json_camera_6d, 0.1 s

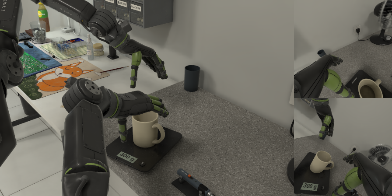R -16 66 824, 25 69 68, 73 -59 33, 96, tips 15 -12 123, 21 106 124, 4 106 125, -13 107 122, -28 104 102. L 6 -57 992, 21 96 18, -83 27 -49, 96, tips 15 13 123, 21 -106 124, 4 -107 126, -13 -107 122, -28 -105 102. Camera 623, 0 -87 -49
{"right": {"position": [-0.016, 0.066, 0.824], "rotation": [-0.634, -0.419, 0.650, 0.733, -0.593, 0.333], "gripper": 0.096, "thumb": [0.015, -0.012, 0.123], "index": [0.021, 0.106, 0.124], "middle": [0.004, 0.106, 0.125], "ring": [-0.013, 0.107, 0.122], "little": [-0.028, 0.104, 0.102]}, "left": {"position": [0.006, -0.057, 0.992], "rotation": [0.517, 0.050, -0.854, -0.830, 0.272, -0.486], "gripper": 0.096, "thumb": [0.015, 0.013, 0.123], "index": [0.021, -0.106, 0.124], "middle": [0.004, -0.107, 0.126], "ring": [-0.013, -0.107, 0.122], "little": [-0.028, -0.105, 0.102]}}

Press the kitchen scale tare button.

{"right": {"position": [-0.016, 0.066, 0.823], "rotation": [-0.634, -0.419, 0.650, 0.733, -0.593, 0.332], "gripper": 0.096, "thumb": [0.015, -0.012, 0.123], "index": [0.021, 0.106, 0.124], "middle": [0.004, 0.106, 0.125], "ring": [-0.013, 0.107, 0.122], "little": [-0.028, 0.104, 0.102]}, "left": {"position": [0.007, -0.056, 0.992], "rotation": [0.517, 0.050, -0.854, -0.830, 0.272, -0.487], "gripper": 0.096, "thumb": [0.015, 0.012, 0.123], "index": [0.021, -0.106, 0.125], "middle": [0.004, -0.107, 0.126], "ring": [-0.013, -0.108, 0.122], "little": [-0.028, -0.105, 0.102]}}
